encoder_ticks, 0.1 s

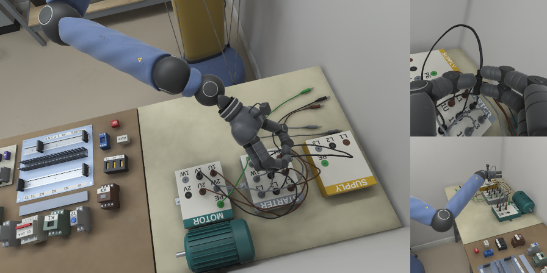R joints 61 38 -64 88 -26 -19 145, 1069 -82 239, 75 52 -42, 65 -71 27, 5, tips 0 -15 159, 15 12 160, -15 13 161. Torso joints 809. Camera 1202 -289 846, -40 4 -92, 31 95 -9
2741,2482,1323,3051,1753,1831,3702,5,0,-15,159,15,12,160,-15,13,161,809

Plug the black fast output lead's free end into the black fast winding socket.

2665,2528,1364,3059,1888,1899,3707,0,0,-11,157,15,8,158,-15,9,159,809
